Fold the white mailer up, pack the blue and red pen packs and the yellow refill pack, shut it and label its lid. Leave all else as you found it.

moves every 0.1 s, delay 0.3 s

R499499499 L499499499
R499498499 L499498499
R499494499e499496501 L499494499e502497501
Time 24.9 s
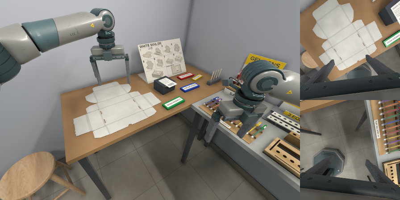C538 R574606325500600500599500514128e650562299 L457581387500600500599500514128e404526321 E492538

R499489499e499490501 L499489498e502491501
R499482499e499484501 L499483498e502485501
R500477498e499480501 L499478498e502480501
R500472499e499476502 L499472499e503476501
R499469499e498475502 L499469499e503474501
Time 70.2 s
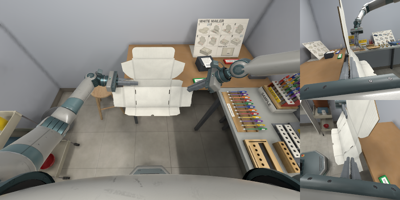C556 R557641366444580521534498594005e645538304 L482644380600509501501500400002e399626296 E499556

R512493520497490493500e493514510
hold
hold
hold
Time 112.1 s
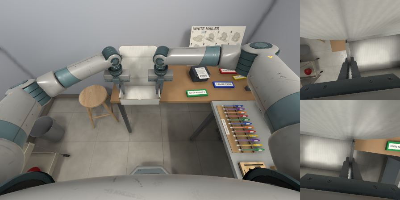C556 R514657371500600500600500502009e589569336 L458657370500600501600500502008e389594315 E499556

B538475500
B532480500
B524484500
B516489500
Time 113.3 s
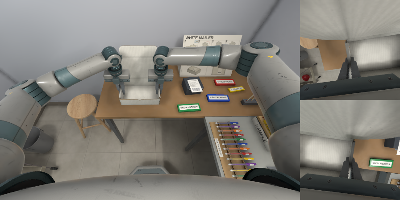C556 R514657371500600500600500502009e591569340 L458657370500600501600500502008e391594318 E499556

hold
hold
hold
hold
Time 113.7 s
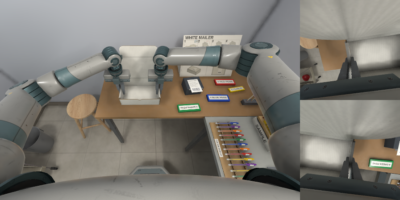C556 R514657370500600500600500502009e591569339 L458657370500600501600500502008e390594317 E499556

R501505499500500500497 L501504499500500499497
R501511499 L501511499
R501521500 L501520500
R501527501 L501527501
R501533501 L501532501
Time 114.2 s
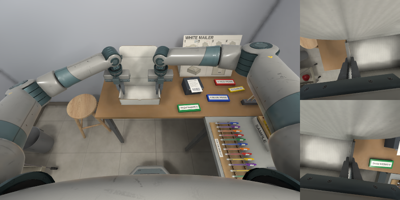C556 R514657370500600500600500502009e591569339 L458657370500600501600500502008e390594317 E499556

R502535501 L502535501
R502535501 L502535501
R502533501e490518497 L502532501
R501527501 L501527500
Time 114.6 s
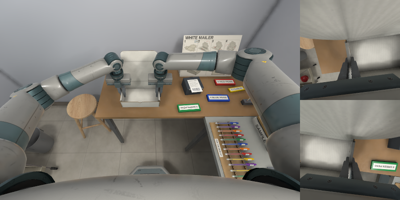C556 R514668371500600499600500502009e589577338 L458668370500600500600500502008e393599315 E499556

R501521501 L501520500
R501517500 L501516499
R501514499 L501514499
R501513499 L501513499
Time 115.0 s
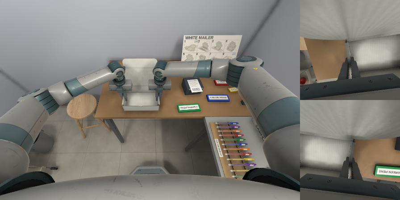C556 R515679372500600499600500502009e586583337 L458680371500600500600500502008e395604314 E499556

R501514499 L501513499
R501519499 L501519499
R501523499 L501523499
R501524499 L500524498500500499500
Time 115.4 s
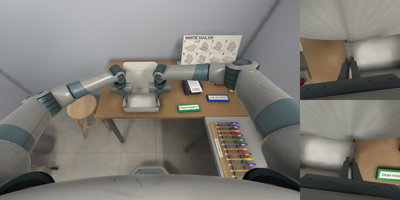C556 R515683372500600500600500502009e586585337 L459683372500600501600500502008e396605314 E499556

hold
hold
R501518498 L500520498
R501511498 L501513498
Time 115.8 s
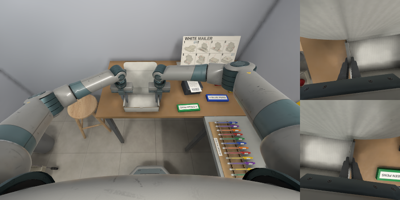C555 R515685376501600501600499502010e584587339 L458684375500600502600500502009e397606317 E499556

R501505498499500500513 L501507498498500500513
R501504498 L500506498
hold
L500493497
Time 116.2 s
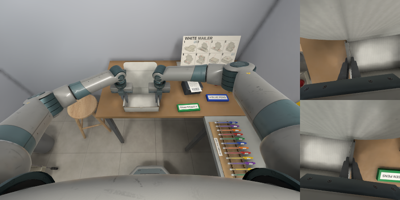C555 R515685375500600501600500502009e585586338 L458684374500600502600499502011e397607316 E499556

R500492496 L500492495
R500485497 L501486496e499492505
R500476499e502485505 L501477499
R500464500 L501464501
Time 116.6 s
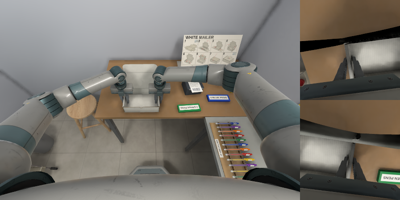C556 R515686372500600500600500502022e585586335 L459686371500600500600500502022e396606312 E499556

R501457500 L501456501
R501457499 L501457500499501500500
R501465499 L501464499
R500479498 L501478498
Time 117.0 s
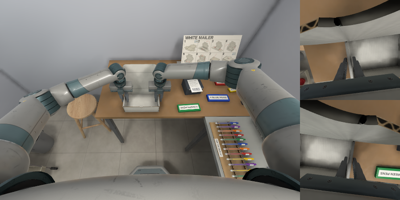C556 R515677372500600500600500502022e588579337 L459677371500600501600500502022e394601315 E499556

R500490499499501500493 L501490499500500501493
R499499499 L502498499
R498503500500500500494 L504503499500500500494
R498511499 L503510499
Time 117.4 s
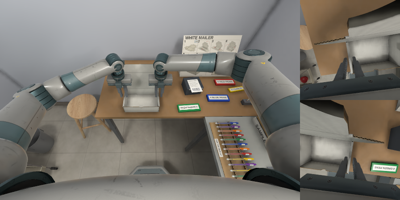C556 R515666372500600500600500502022e590575338 L459666371500600500600500501022e393598317 E499556

R499518498500500500497 L502518499500500500497
R500522498e492512499 L501522499
R500521499 L501521499
R501518499 L499517499
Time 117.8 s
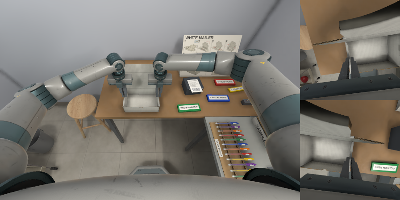C556 R514668372500600500600500502000e588577338 L460668371500600500600500501000e394599317 E499556

L499517499
hold
hold
hold
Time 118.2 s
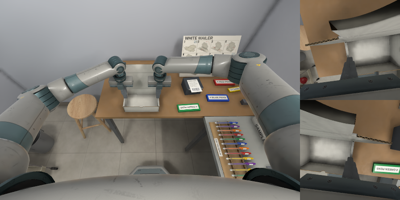C555 R514671374500600501600500501000e587578340 L460671373500600501600500501000e395600319 E499556

R501504499 L498503499
R502491499 L497490499
R504478497500499500500 L494476496500501499500
R508467496501497500510 L490462493502504498510e480481499
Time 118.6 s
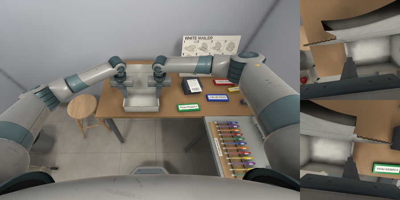C555 R514671375500600500600500501000e587578341 L460671374500600501600500501000e396600319 E499556

R522470494501491500500 L482453487505515495500
R539482496500484500510e532483493 L473453484508526493508
R557494501499477500500 L467457484509534491500
R567500505499472500509 L467460486510537490507
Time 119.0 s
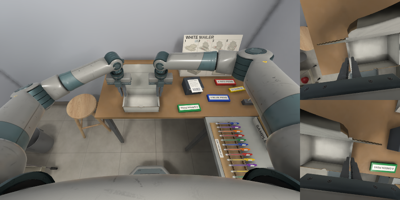C556 R516663371500600500600500503010e590574337 L458662370501600501600499498010e392597315 E499556

R573502507500470500500 L468462489510538489500
R575503507500470500509e547492477 L471464492510538489508
R575502506500470500500e545492475 L476469500510538489500
R575502505500469500508e541492475 L481474510511538489507
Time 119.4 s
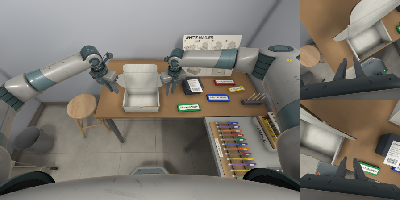C556 R535661373500600500595500531026e604569335 L447647366514598510591491459025e374588308 E499556

R575503505500469500500e539492474 L489483524511538489500
R575503506500469500509 L495489536511538489508
R575503506500470500500 L500495545511537489500
R575502507500469500509 L503497548511536490507
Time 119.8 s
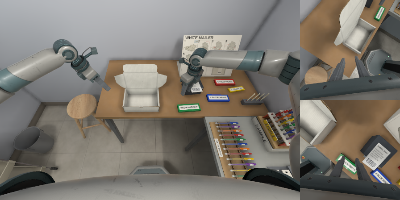C556 R561662376500600500577500563043e622566326 L439637367532594512561489422040e360581297 E499556

R575502506500469499500 L504498543510531491500
R574502505501469499508e521497479 L504498534509525493505
R573502505501469499500e518496481 L502499520506515496500
R571501504501470500509
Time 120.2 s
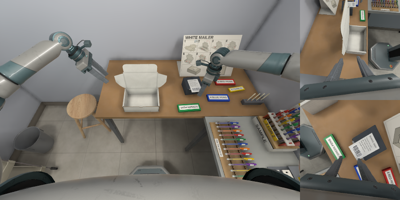C556 R587663378499600499549501587061e634564316 L438635382548587504520494402055e365582302 E499556

R562500504500474500500
R549500503500480500505
R529500502500488499500
R514500500501494499500
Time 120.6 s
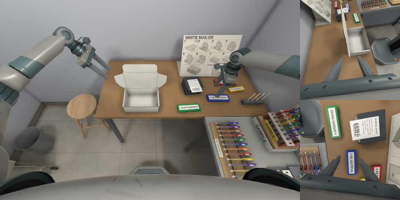C556 R613664380500600500514500599078e642563308 L439635389553585501502500400060e372583309 E499556

R503499500
hold
hold
R501514500
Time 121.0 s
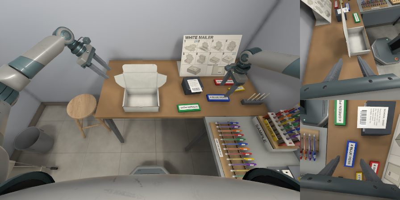C556 R623664381500600500499500600083e644563305 L439635389553585501502500400060e372583309 E499556

R502529502500501500500
R502545501e483524514
R501550500
R499546499
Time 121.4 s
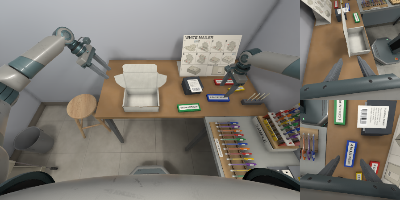C556 R623667382500600500499500600083e644564306 L439635389553585501502500400060e372583309 E499556

R500536498
R500521499
hold
hold
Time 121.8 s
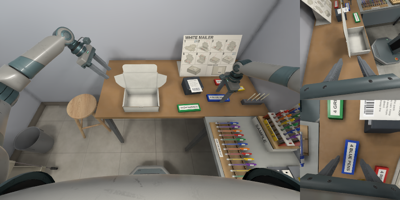C556 R623683382499600499500501600083e638572309 L439635389553585501502500400060e372583309 E499556

hold
hold
R499498499500500500460
R499498499500500500460
R499499499500500500460
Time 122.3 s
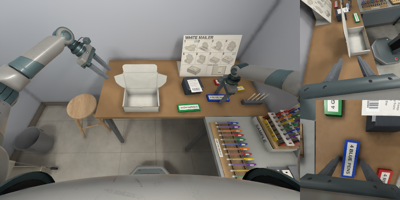C556 R624687382500600500500500600083e637576310 L439635389553585501502500400060e372583309 E499556

R500499499500500500490
R500491499500500500490
R500478499500500500490
R500461499
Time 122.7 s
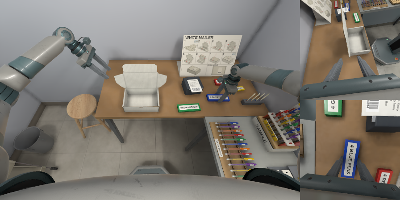C556 R624687382500600500500500600054e637576310 L439635389553585501502500400060e372583309 E499556

R499446498e513471495
R499442498e512469496
R499448499
R499464499
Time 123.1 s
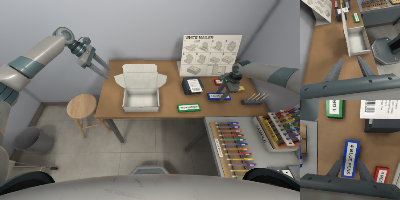C556 R624679382500600500500500600054e640570307 L439635389553585501502500400060e372583308 E499556

hold
R500493499
hold
hold
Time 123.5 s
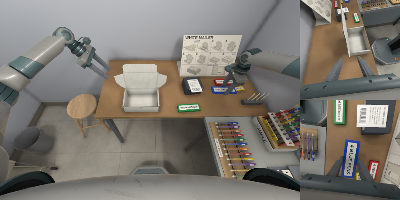C556 R624663382500600500500500600054e644562306 L439635389553585501502500400060e372583309 E499556

hold
hold
R483498495
R466498492
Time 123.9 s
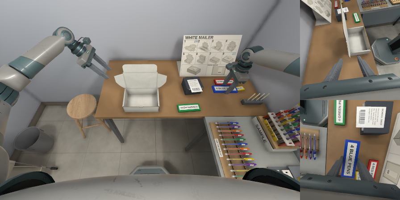C556 R624662382500600500500500600054e644562305 L439635389553585501502500400060e372583309 E499556

R446498487
R435498485e488501514
R427499483e485500517
R425499483e480501522
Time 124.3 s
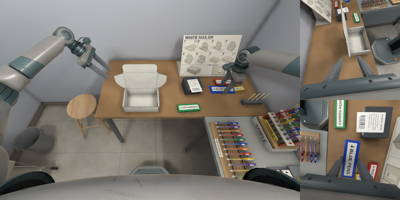C556 R614662380500600500500500600054e643562306 L439635389553585501502500400060e372583309 E499556

R425499483e477503524
R426498482500499500500e474506525
R426499482e470507527
R425499482e466507529
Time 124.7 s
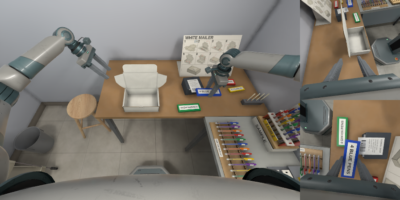C556 R592662375500600500500500600054e640562310 L439635389553585501502500400060e372583309 E499556

R425499482e462508530
R426499483e459507530
R425499485
R425499487
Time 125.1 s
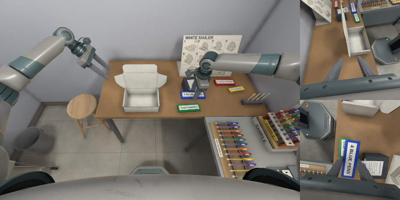C556 R563662368501600500499500600054e627564322 L439635389553585501502500400060e372583309 E499556

R424499490
R425498494500499501500e440509528
R425499499e436508526
R425498502e433507523
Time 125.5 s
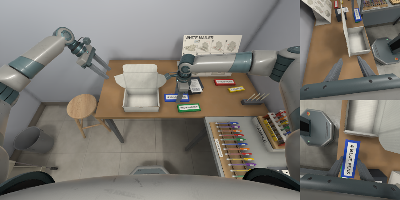C556 R537663364501600500499500600054e610567332 L439635389553585501502500400060e372583309 E499556

R424499503e430508519
R425499503
R431504504
R441512504
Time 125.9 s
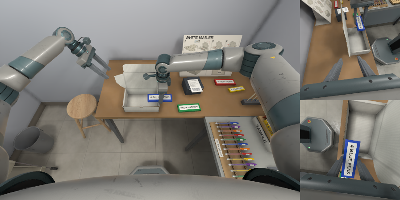C556 R514662364500600500499500600054e594569338 L439635389553585501502500400060e372583309 E499556

R461527505
R480541505
R495547504e481528493
R501544503
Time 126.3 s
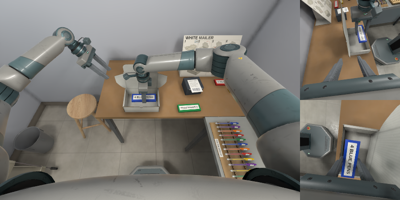C556 R490665365500600499498501600054e571573342 L439635389553585501502500400060e373583309 E499556

R503536502
R502527500
R501517499
hold
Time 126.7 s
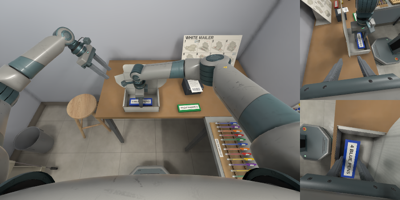C556 R487682367500600500498500600054e561584339 L439635389553585501502500400060e372583309 E499556

hold
hold
hold
hold
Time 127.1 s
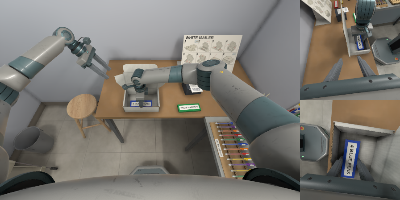C556 R487687367500600500498500600054e561586338 L439635389553585501502500400060e373583309 E499556

hold
R503498499
hold
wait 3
R501499499500500500511
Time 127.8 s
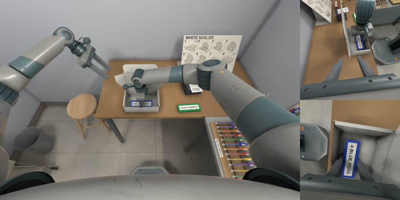C556 R487687367500600500499500600054e561586338 L439635389553585501502500400060e373583309 E499556

hold
hold
hold
R501491498
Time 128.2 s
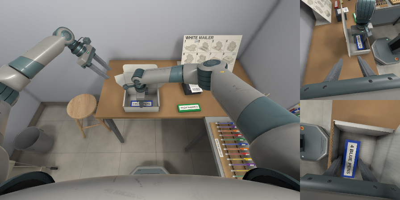C556 R487686367500600500498500600065e561586338 L439635389553585501502500400060e373583309 E499556

R501475497
R501456496
R502440494500501500500e511465511
R512438488499504500500
R528446481498510501500
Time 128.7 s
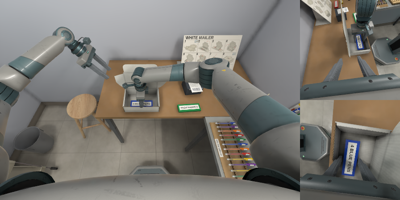C556 R487682367500600500499500600065e562585339 L439635389553585501502500400060e373583308 E499556

R544459473497517502497
R556469468496521503500
R562475465496524503497e571488486
R564478464496525503500
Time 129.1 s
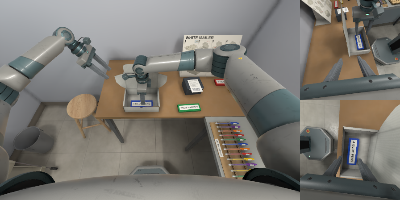C556 R493662363499600500506500600065e571573342 L439635389553585501502500400060e373583309 E499556

R564478463496525503497
R564479463495525503500
R564479464495525503496
R564479464495525503500
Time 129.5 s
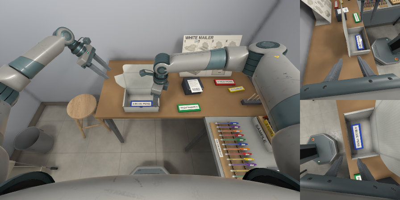C556 R513653351494600498533504594056e595568338 L439635389553585501502500400060e372583309 E499556

R564479464496525503497e569488452
R564479463496525503500e567485446
R564479463496525503497
R563478464495525503500
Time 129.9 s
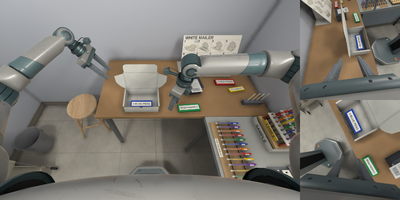C556 R535646340489599496559510580049e621565326 L439635389553585501502500400060e372583309 E499556

R563478465495525503496
R563478465496524503500
R563479465496524503497
R563479465496524503500
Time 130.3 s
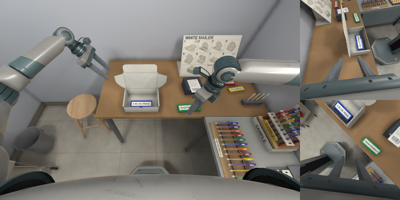C556 R560637326483598495582517555042e650559299 L439635389553585501502500400060e372583309 E499556

R563479466496525503497
R562479466496525503500
R556480468496522503496
R546483473497518502500
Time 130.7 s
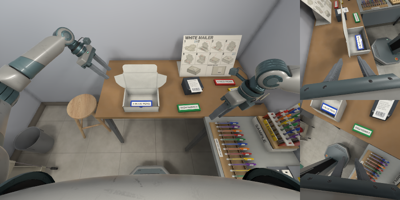C556 R579631316478598497593522531036e662555275 L439635389553585501502500400060e372583309 E499556

R532488481498513501500
R517493490
hold
hold
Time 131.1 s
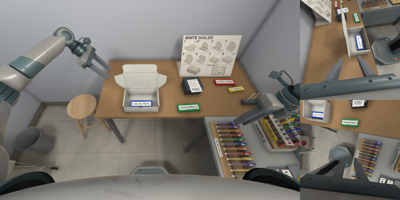C556 R600624306474597500596526504032e669548239 L439635390553585501502500400060e372583310 E499556

hold
hold
hold
hold
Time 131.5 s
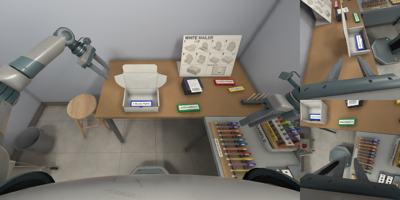C556 R601624305474597500597526501032e669548237 L439635390553585501502500400060e372583309 E499556

hold
R498500499
hold
hold
